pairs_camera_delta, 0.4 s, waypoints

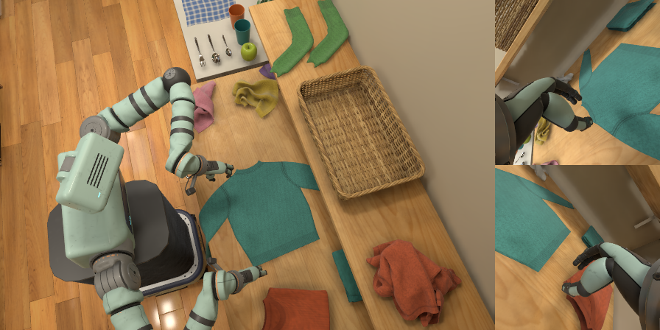R 10 355 1137, 3 38 92, 95 -30 9, 38, tips 13 15 104, 18 65 105, 4 66 105. L -92 41 1195, 4 37 93, -95 30 -8, 37, tips 13 -16 104, 18 -65 105, 4 -67 105. Base. Camera 2130, -4 -38 -93

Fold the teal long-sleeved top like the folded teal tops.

R: position x=+5 y=-9 z=+42 rotation rx=+0.1 ry=-0.4 rz=-1.7 grip=-18 thumb thumb_x=+0 thumb_y=+5 thumb_z=+0 index index_x=+0 index_y=-5 index_z=+0 middle middle_x=+0 middle_y=-4 middle_z=+0 | L: position x=-20 y=+64 z=+47 rotation rx=-0.3 ry=-0.6 rz=-1.9 grip=+7 thumb thumb_x=-1 thumb_y=+5 thumb_z=+0 index index_x=+0 index_y=-4 index_z=+0 middle middle_x=+0 middle_y=-1 middle_z=+0 | base forward=+0 left=+0 turn_left=+0.0
